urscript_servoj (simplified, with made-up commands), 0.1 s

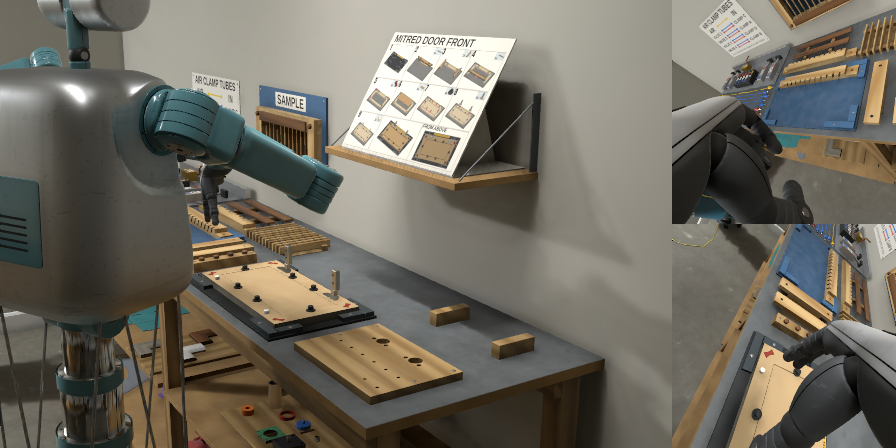R joints 61 23 -68 117 49 -88 37, 380 -11 183, -12 -12 -99, 71 69 -17, 96, tips 15 -12 123, 21 103 125, 4 106 125. L joints 23 80 -3 136 62 -93 62, 382 382 316, 0 0 -100, -94 -34 0, 21, tips 16 -22 106, 17 -72 108, 7 -44 74. Torso joints 421. Base. Camera -1090 -1182 656, 84 49 -25, 50 -87 0
right: servoj([1.0649, 0.3980, -1.1891, 2.0450, 0.8579, -1.5416, 0.6539])
right: rq_move(0)
right: set_thumb([0.015, -0.012, 0.123])
right: set_index([0.021, 0.103, 0.125])
right: set_middle([0.004, 0.106, 0.125])
left: servoj([0.4094, 1.4045, -0.0448, 2.3674, 1.0904, -1.6268, 1.0819])
left: rq_move(200)
left: set_thumb([0.016, -0.022, 0.106])
left: set_index([0.017, -0.072, 0.108])
left: set_middle([0.007, -0.044, 0.074])
set_torso([0.421])
set_base([0.000, 0.000, 0.0000])

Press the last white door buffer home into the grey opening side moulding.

halt
